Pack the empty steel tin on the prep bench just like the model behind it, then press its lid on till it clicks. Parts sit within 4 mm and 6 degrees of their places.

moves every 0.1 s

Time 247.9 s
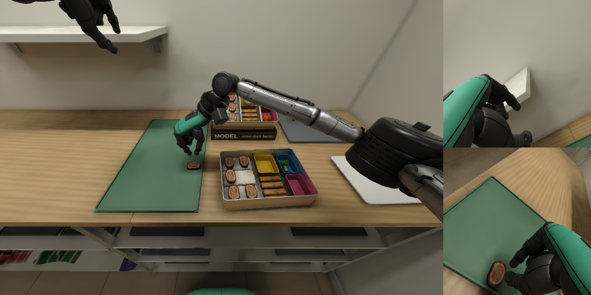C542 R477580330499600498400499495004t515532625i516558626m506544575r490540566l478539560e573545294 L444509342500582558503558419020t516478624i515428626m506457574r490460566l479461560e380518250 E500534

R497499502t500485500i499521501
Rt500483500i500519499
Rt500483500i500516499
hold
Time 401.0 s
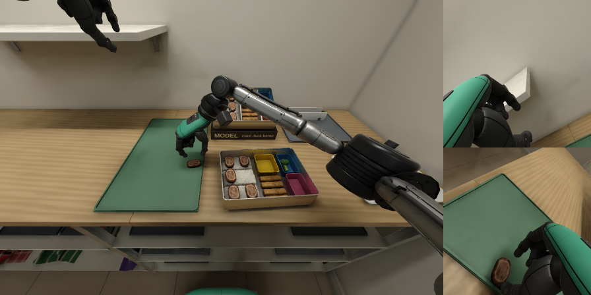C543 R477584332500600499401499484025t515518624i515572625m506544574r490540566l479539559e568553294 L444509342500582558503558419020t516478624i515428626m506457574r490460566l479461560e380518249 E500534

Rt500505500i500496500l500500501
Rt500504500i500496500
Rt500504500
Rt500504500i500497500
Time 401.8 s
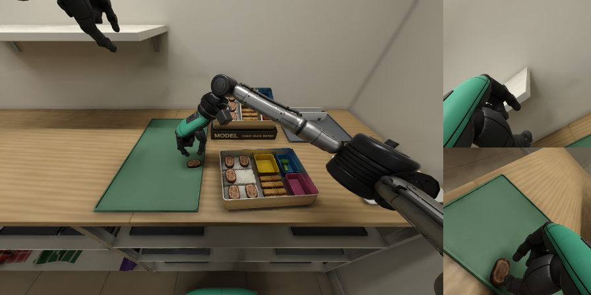C543 R477583332499600499401499484011t515528624i515565625m506544574r490540566l479539560e568553294 L444509342500582558503558419020t516478624i515428626m506457574r490460566l479461560e380518249 E500534

R500488500t500505500i500496500
R500487500t500495500i500506500
R498492500500498500500t500488500i500513500
R496497501500497500500t500482500i500518500
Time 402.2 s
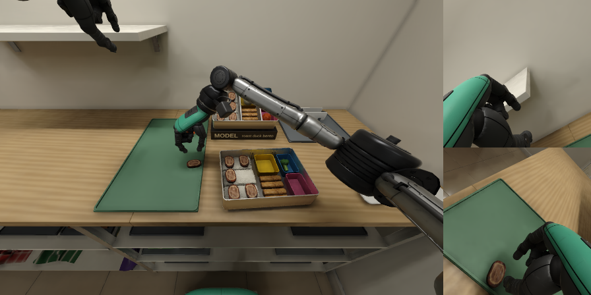C543 R477579332499600499402499482020t515523625i515572625m506544574r490540566l479539560e567551294 L444509342500582558503558419020t516478624i515428626m506457574r490460566l479461560e380518250 E500534

Rt500483500i500517500
R499500500500499500500
hold
hold
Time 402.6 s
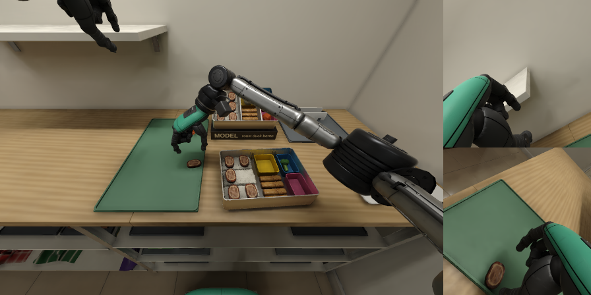C543 R476579332500600499402499481041t515509625i515585625m506544574r490540566l479539560e565551295 L444509342500582558503558419020t516478624i515428626m506457574r490460566l479461560e380518250 E500534

Rt500499500
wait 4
R502505500500500501500
R504512500500500502500
R504519500
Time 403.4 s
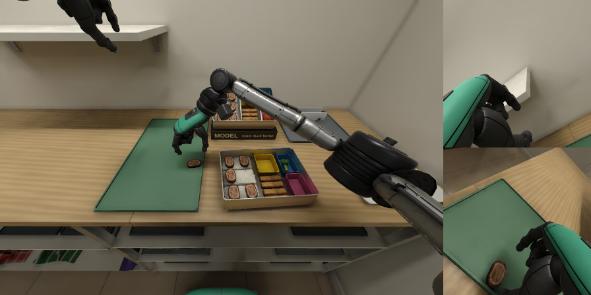C543 R477581332498600499402498481041t515508625i515585625m506544574r490540566l479539560e567553294 L444509342500582558503558419020t516478624i515428626m506457574r490460566l479461560e380518250 E500534

R502523500
R500525500
R500524500
R499518499
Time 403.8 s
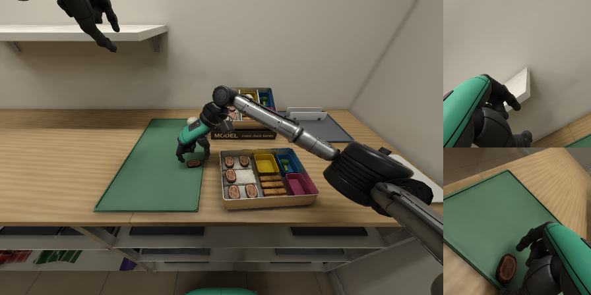C543 R477591332498600499402497481041t515508625i515585625m506544574r490540566l479539560e567557292 L444509342500582558503558419020t516478624i515428626m506457574r490460566l479461560e380518249 E500534

R500513499
hold
R500502500
hold
R500500500
Rt500502500i499497500
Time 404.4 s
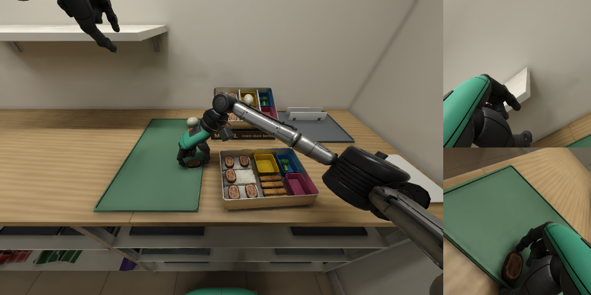C543 R477595332498600499402497481041t515508625i515585625m506544574r490540566l479539560e567559292 L444509342500582558503558419020t516478624i515428626m506457574r490460566l479461560e380518250 E500534

Rt500504500i499495500
Rt500504500i500495500
Rt500504500i500495500
Rt500503500i500495500
Rt500503500i500495500
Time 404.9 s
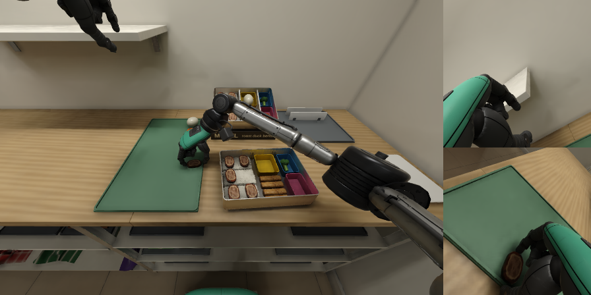C543 R477594332498600499402497481034t515513625i514580625m506544574r490540566l479539560e567559292 L444509342500582558503558419020t516478624i515428626m506457574r490460566l479461560e380518250 E500534

Rt500498500i500495500
Ri500495500
Rt500502500i501498500
Ri501498500m500500498r500500499l500500499
Rr500500498l500500498
Rm500500498
hold
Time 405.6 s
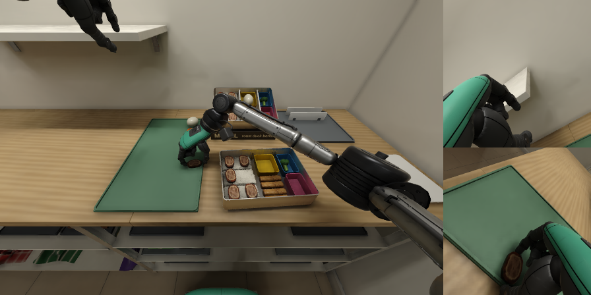C543 R477594332498600499402497481034t515513625i515579625m506544572r490540564l478539558e567559292 L444509342500582558503558419020t516478624i515428626m506457574r490460566l479461560e380518250 E500534

Rm500500499r500500499
Ri500497500
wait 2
R500494500
R500488500
R500478500500500499500e500487504
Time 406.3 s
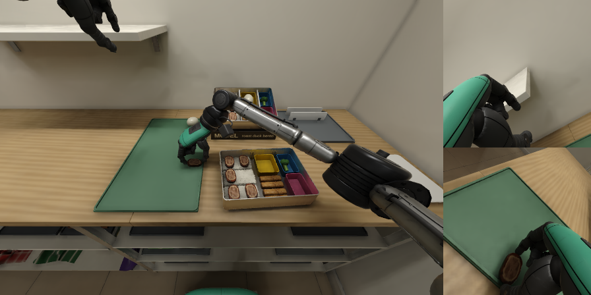C543 R477591332498600499402498481031t515514625i515577626m506544572r490540564l478539558e567558292 L444509342500582558503558419020t516478624i515428626m506457574r490460566l479461560e380518249 E500534

R500473500t500502500i500497500e499484505
R500476500500500499500t500503500
R499488499t500501500i500499500m500500503r500500502l500500502
Rt500505500i500494500
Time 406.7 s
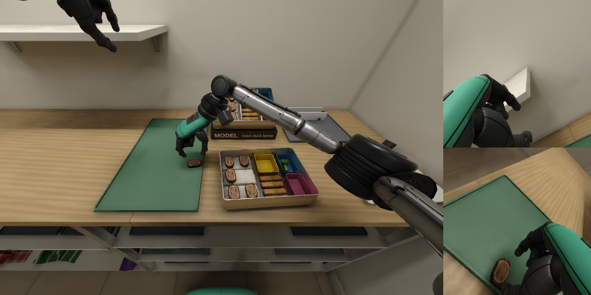C543 R477584332499600499402499481028t515516625i515575626m506544573r490540565l478539559e567553294 L444509342500582558503558419020t516478624i515428626m506457574r490460566l479461560e380518250 E500534

R500499500t500505500r500500502
R500500500t500505500i500494500
Rt500505500i500494500
Rt500505500i500494500
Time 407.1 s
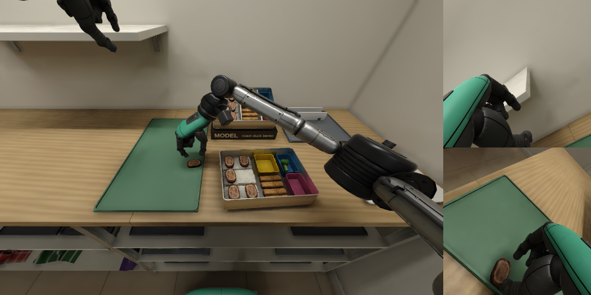C543 R477584332499600499402499481018t515522625i515568626m506544574r490540566l478539560e567553294 L444509342500582558503558419020t516478624i515428626m506457574r490460566l479461560e380518250 E500534

Rt500505500i500494500
Rt500505500i501494500
Rt500505500i501494500
R500497500t500506500i501494500
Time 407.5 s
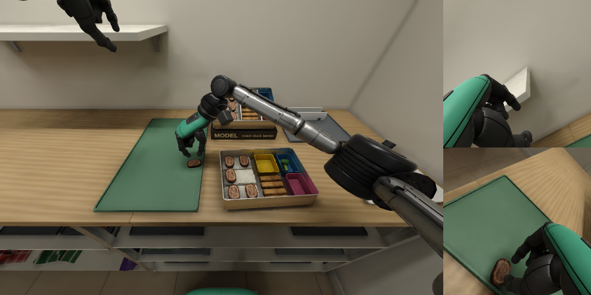C543 R477584332499600498402499481009t515528625i516560626m506544574r490540566l478539560e567553294 L444509342500582558503558419020t516478624i515428626m506457574r490460566l479461560e380518249 E500534

R500493500t500505500i501494500
R500488500t499506500i500494500
R500486500t500502500i500497500
R499489500500499500500t500495499i499510499
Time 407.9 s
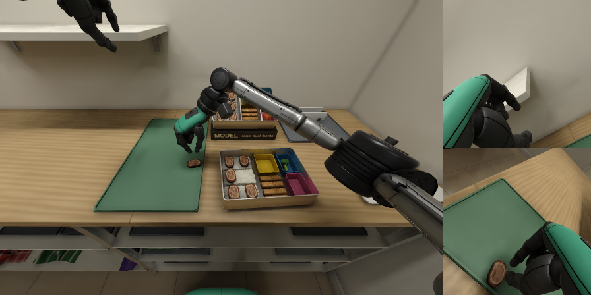C543 R477579332499600499402499481001t515534625i516555626m506544574r490540566l478539560e566552294 L444509342500582558503558419020t516478624i515428626m506457574r490460566l479461560e380518250 E500534

R498495500500498500500t500488499i499517499
R498499500500498500500t500484500i499521500
Rt500482500i499520500
Rt500485500i500515500
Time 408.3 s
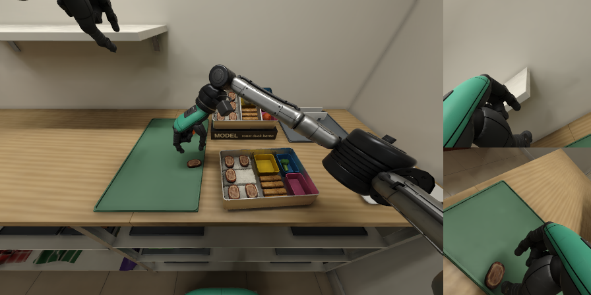C543 R476579332499600499402499479031t515515624i515579626m506544575r490540566l478539560e565551294 L444509342500582558503558419020t516478624i515428626m506457574r490460566l479461560e380518249 E500534

hold
Ri500504500
hold
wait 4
R502506500
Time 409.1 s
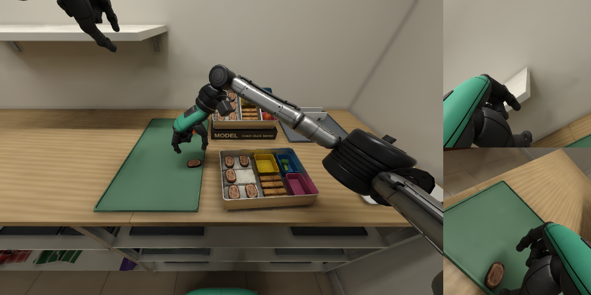C543 R476579332499600499402499479041t515508624i515585625m506544575r490540566l478539560e565551294 L444509342500582558503558419020t516478624i515428626m506457574r490460566l479461560e380518250 E500534

R503513500500500501500
R503519500
R502522500
R501524500
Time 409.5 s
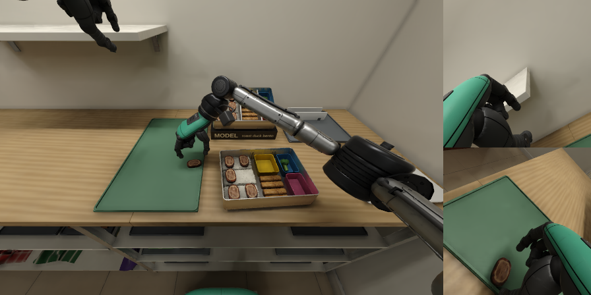C543 R477586332498600499402498479041t515508624i515585625m506544575r490540566l478539560e566555293 L444509342500582558503558419020t516478624i515428626m506457574r490460566l479461560e380518249 E500534

R500524500
R500519500
R500513500
R500507500
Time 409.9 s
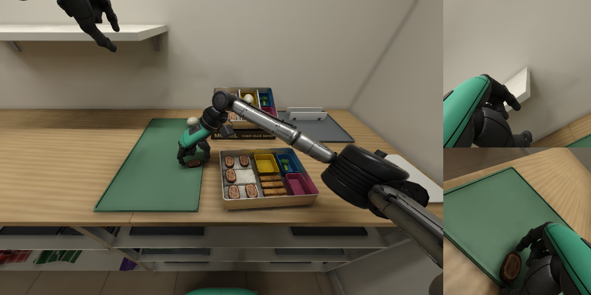C543 R477594333498600499402498479041t515508624i515585625m506544575r490540566l478539560e567559292 L444509342500582558503558419020t516478624i515428626m506457574r490460566l479461560e380518249 E500534

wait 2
R500500500
Rt500504500i500497500
Rt500507500i500495500
hold
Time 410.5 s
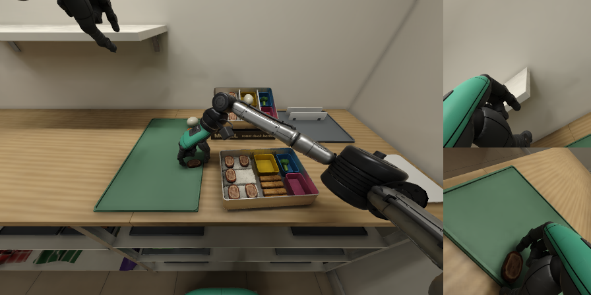C543 R477594333498600499402498479038t515512624i515584625m506544575r490540566l478539560e567559292 L444509342500582558503558419020t516478624i515428626m506457574r490460566l479461560e380518250 E500534

Ri500495500
Rt500498500i500495500
Ri500495500
Ri500495500
Ri500495500
Ri500495500
Ri500495500
Rt500503500i501497500m500500499
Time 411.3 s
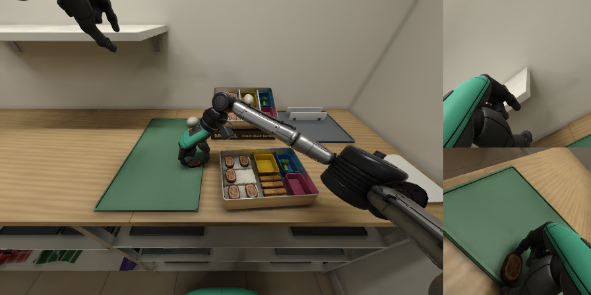C543 R477594333498600499402498479034t515512624i515579626m506544574r490540566l478539560e567559292 L444509342500582558503558419020t516478624i515428626m506457574r490460566l479461560e380518250 E500534

Rm500500498r500500499l501500499
Rm500500498r500500498l501500498
Rt500502500m500500498
Ri500496499
Rl500501499
hold
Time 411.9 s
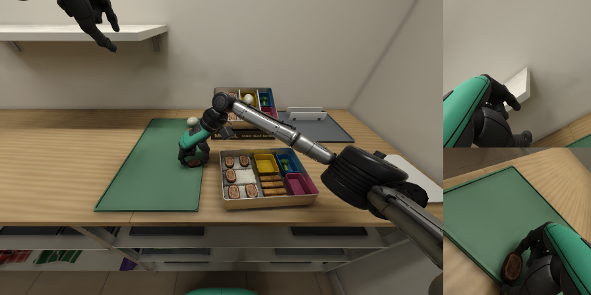C543 R477594333498600499402498479033t515513624i515579625m506544572r490540564l479539557e567559292 L444509342500582558503558419020t516478624i515428626m506457574r490460566l479461560e380518250 E500534

hold
R501494500
R500487500
R500478500m500500499r500501499e501487504
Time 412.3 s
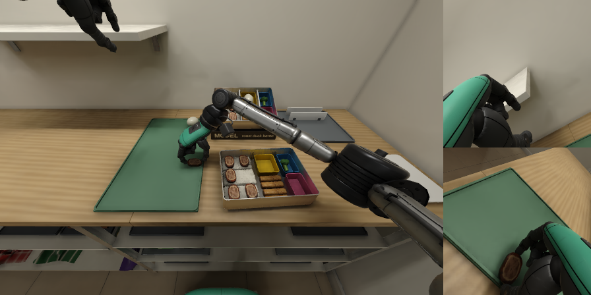C543 R477591333498600499402498479031t515514624i515577625m506544572r490540564l479540557e567558292 L444509342500582558503558419020t516478624i515428626m506457574r490460566l479461560e380518249 E500534

R500473499500500499500t500501500
R500476500t500502500i500498500
R499487499
Rt500503500i500498500m500500503r500499503l500499503
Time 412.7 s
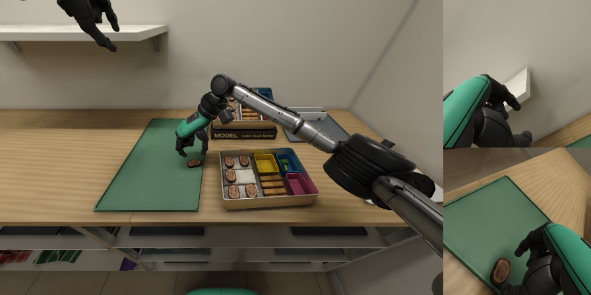C543 R477584332499600499402499479028t515516624i515574625m506544571r490541563l479540557e566553294 L444509342500582558503558419020t516478624i515428626m506457574r490460566l479461560e380518250 E500534

Rt500505500i500497500
Ri500497500
Rt500504500i500497500
Rt500504500i500497500m500500501
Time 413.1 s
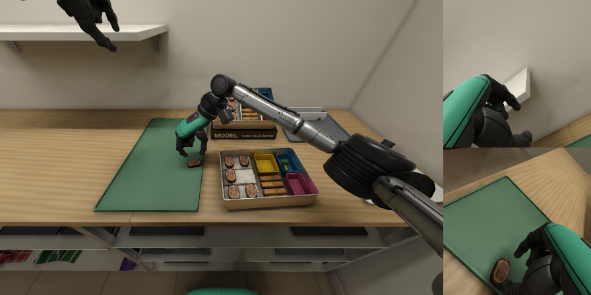C543 R477584332499600499402499479022t515521624i515571625m506544574r490540566l479539560e566553294 L444509342500582558503558419020t516478624i515428626m506457574r490460566l479461560e380518250 E500534

Rt500504500i500497500
Rt500504500i500497500
Rt500504500i500497500
R500496500t500504500i500497500
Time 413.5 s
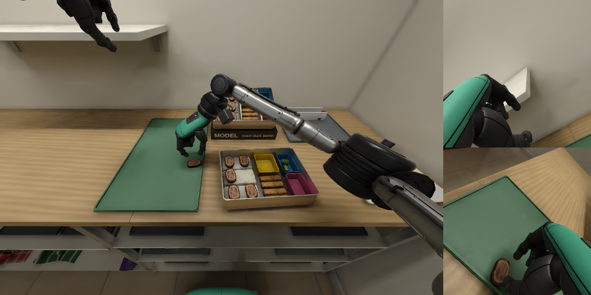C543 R477584332499600499402499479016t515525624i515568625m506544574r490540566l479539560e566553294 L444509342500582558503558419020t516478624i515428626m506457574r490460566l479461560e380518249 E500534

R500492499t500504500i500497500
R500488499t500504500i500497500
R500487500t500495500i500504500
R498491501500499500500t500488500i500511500
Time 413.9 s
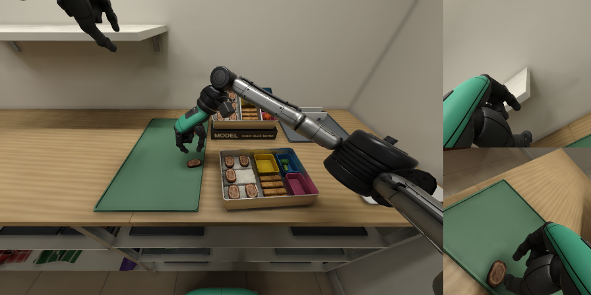C543 R477579332499600499402499479015t515526624i515568625m506544574r490540566l479539560e566551294 L444509342500582558503558419020t516478624i515428626m506457574r490460566l479461560e380518250 E500534

R497497501500498500500t500483500i500516500
Rt500485500i500515500
R499500500
hold
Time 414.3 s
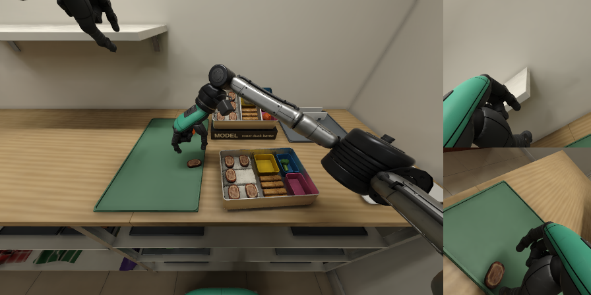C543 R476579333499600499403499477040t515510624i515585625m506544574r490540566l479539560e565551295 L444509342500582558503558419020t516478624i515428626m506457574r490460566l479461560e380518249 E500534

hold
R502506499
R504512499500501501500
R504519500
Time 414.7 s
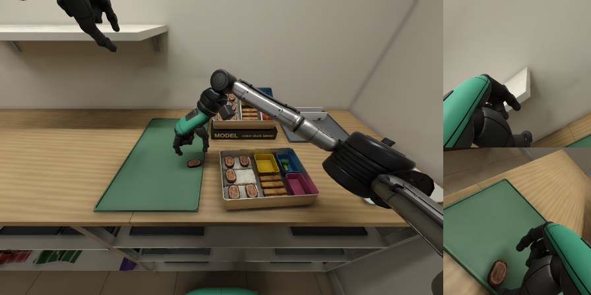C543 R477582333498600499403498478041t515509624i515585625m506544574r490540566l479539560e566552294 L444509342500582558503558419020t516478624i515428626m506457574r490460566l479461560e380518250 E500534

R502522500
R500525500
R500524500
R500519500
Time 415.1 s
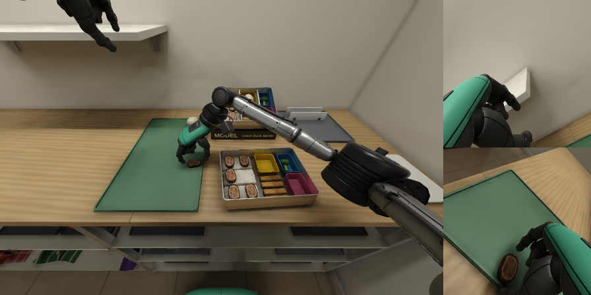C543 R477592333498600498403498478041t515509624i515585625m506544574r490540566l479539560e566557293 L444509342500582558503558419020t516478624i515428626m506457574r490460566l479461560e380518249 E500534

R500512499
R500506499
hold
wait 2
Rt500506500i500494500
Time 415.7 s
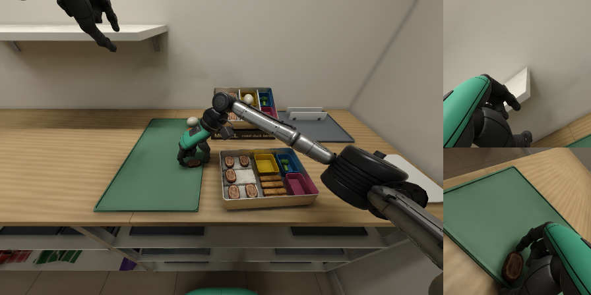C543 R477594332498600499403498478041t515509624i515585625m506544574r490540566l479539560e567559292 L444509342500582558503558419020t516478624i515428626m506457574r490460566l479461560e380518250 E500534

hold
hold
Rt500504500i500495500
Rt500498500i500495500
Rt500498500i500499500
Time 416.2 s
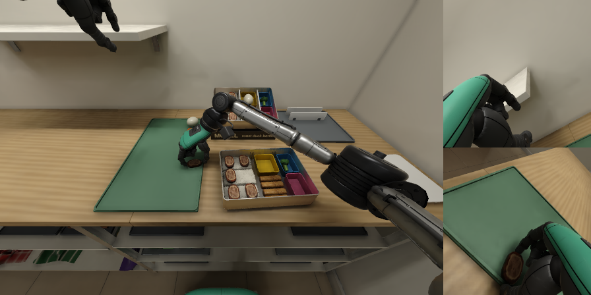C543 R477594332498600499403498478034t515513625i515579625m506544574r490540566l479539560e567559292 L444509342500582558503558419020t516478624i515428626m506457574r490460566l479461560e380518250 E500534

Rt500501500i500499500m500500499r500500499l500500499
Rt500502500i500499500m500500498l500500498
Ri500498500r500501498
Rt500502500m500500498
hold
Rl501501499
hold
R500497500
R500491500
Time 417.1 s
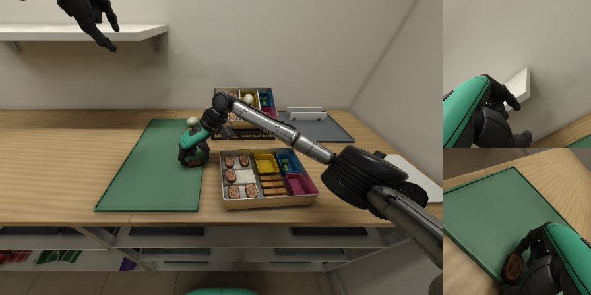C543 R477594332498600499402498478033t515514625i515579625m506544572r491541564l479540557e567559292 L444509342500582558503558419020t516478624i515428626m506457574r490460566l479461560e380518250 E500534

R500483500r499500499
R500475500500500499500t500501500i500497500e500485504
R500476500t500502500
Ri500498500
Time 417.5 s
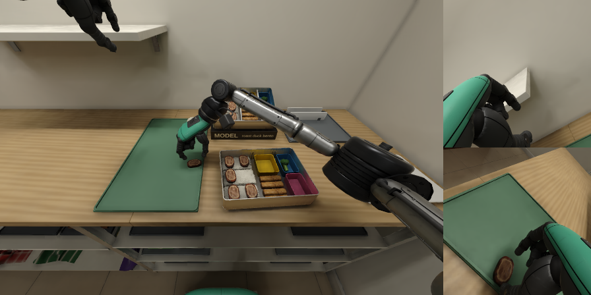C543 R477586333499600499402499478030t516515625i515576625m506544572r490541563l479540557e566554294 L444509342500581558503558419020t516478624i515428626m506457574r490460566l479461560e380518250 E500534

Rt500503500i500498500m500500503r500499503l500499502
R500500500t500505500i500496500
Ri500496500m500500502
Rt500505500i500496500l500500501
